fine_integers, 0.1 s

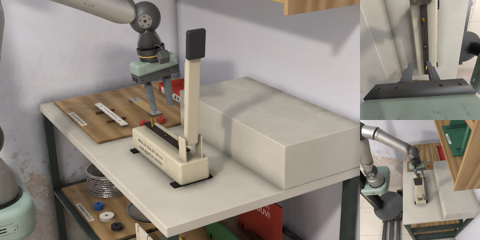R 474 -130 146, 13 -2 -99, -99 -1 -13, 36. Base. Camera -122 -1436 645, 41 84 -36, 89 -46 -4
47361,-12955,14596,-21746,21461,-1621,3586,0,0,0

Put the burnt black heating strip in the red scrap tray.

46645,-15687,13624,-22155,21947,-518,3286,2,-4,0
